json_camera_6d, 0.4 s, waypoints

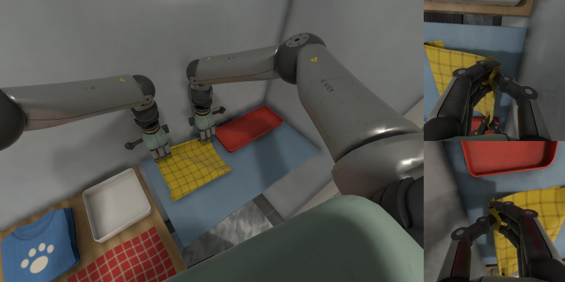R -34 -20 823, 0 62 78, 52 67 -53, 0, tips 0 -5 142, 23 4 144, 0 12 147, -23 5 144. L -198 49 738, -1 61 79, -53 -67 52, 0, tips 0 6 143, 23 -2 144, 0 -11 147, -23 -3 145. Base. Head -23 52. Camera 704, 0 -61 -79
{"right": {"position": [-0.034, -0.020, 0.823], "rotation": [0.856, -0.406, 0.320, 0.517, 0.669, -0.533], "gripper": 0.000, "thumb": [0.000, -0.005, 0.142], "index": [0.023, 0.004, 0.144], "middle": [0.000, 0.012, 0.147], "ring": [-0.023, 0.005, 0.144]}, "left": {"position": [-0.198, 0.049, 0.738], "rotation": [-0.849, 0.413, -0.330, -0.529, -0.672, 0.519], "gripper": 0.000, "thumb": [0.000, 0.006, 0.143], "index": [0.023, -0.002, 0.144], "middle": [0.000, -0.011, 0.147], "ring": [-0.023, -0.003, 0.145]}, "base": [0.000, 0.000, 0.000], "head": [-0.400, 0.911]}

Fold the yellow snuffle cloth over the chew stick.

{"right": {"position": [-0.038, -0.007, 0.853], "rotation": [0.857, -0.412, 0.309, 0.515, 0.669, -0.536], "gripper": 0.000, "thumb": [0.000, 0.001, 0.140], "index": [0.023, 0.004, 0.144], "middle": [0.000, 0.003, 0.144], "ring": [-0.023, 0.003, 0.144]}, "left": {"position": [-0.207, 0.069, 0.785], "rotation": [-0.850, 0.415, -0.326, -0.527, -0.674, 0.517], "gripper": 0.000, "thumb": [0.000, -0.002, 0.139], "index": [0.023, -0.001, 0.144], "middle": [0.000, -0.002, 0.144], "ring": [-0.023, -0.002, 0.144]}, "base": [0.000, 0.000, 0.000], "head": [-0.403, 0.910]}
